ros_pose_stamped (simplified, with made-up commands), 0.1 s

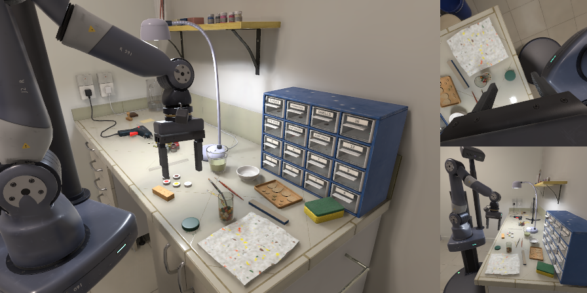R 272 231 993, 10 -16 -98, -55 -83 8, 76. Camera 620 -264 1303, -41 83 -39, 90 43 -3
pose: {position: {x: 0.2717, y: 0.2311, z: 0.9935}, orientation: {x: 0.954, y: -0.284, z: 0.073, w: 0.063}}
gripper: {position: 0.0760}

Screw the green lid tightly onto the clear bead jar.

pose: {position: {x: 0.2677, y: 0.2499, z: 0.9462}, orientation: {x: 0.969, y: -0.243, z: 0.041, w: 0.039}}
